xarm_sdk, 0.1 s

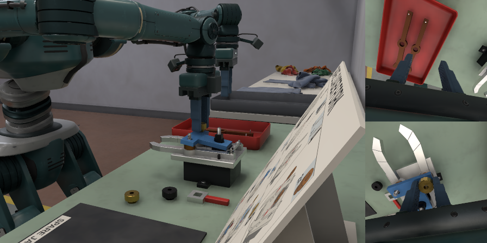R 465 19 106, -1 0 -100, 14 99 0, 26. L 460 243 152, 0 0 -100, 14 -99 0, 51. Base. Camera 727 -672 294, -40 89 -24, 91 40 -2
right.set_servo_cartesian([464.7, 18.8, 106.0, 179.9, -0.3, 171.9])
right.set_gripper_position(203)
left.set_servo_cartesian([460.0, 242.6, 152.4, 180.0, -0.1, 7.8])
left.set_gripper_position(396)
base.move(0.0, 0.0, 0.0)

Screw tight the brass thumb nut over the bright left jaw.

right.set_servo_cartesian([464.7, 18.9, 105.0, 180.4, -0.3, 141.9])
right.set_gripper_position(128)
left.set_servo_cartesian([460.1, 242.4, 152.3, 180.0, -0.1, 7.8])
base.move(-0.1, -0.2, 0.0)
